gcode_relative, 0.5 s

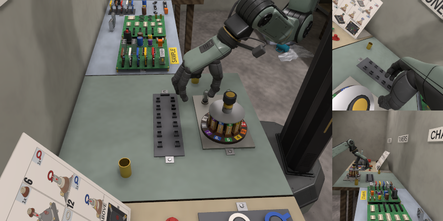R 432 358 107, -1 -1 -100, 98 22 -1, 60, tips 20 18 149, 31 96 150, 8 98 150, -14 49 80. Camera 454 967 572, 9 -74 -66, -99 -12 1

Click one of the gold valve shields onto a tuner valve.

G91 G1 X85.8 Y95.3 Z-10.1 A0.0 B0.0 C10.5 S37.4
M100 (thumb) 0.0 5.8 0.0
M100 (index) 0.0 -8.8 0.0
M100 (middle) 0.0 -11.0 0.1
